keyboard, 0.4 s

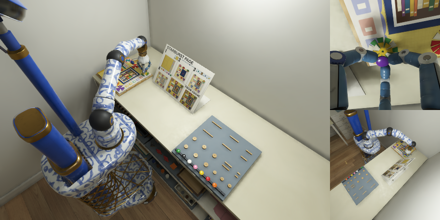R -160 939 1124, 0 100 0, -5 0 100, 17, tips 0 -22 132, 12 8 133, -12 7 133. Base. Camera 983, 0 79 62, 100 0 0

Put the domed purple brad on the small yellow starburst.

> f13 x14
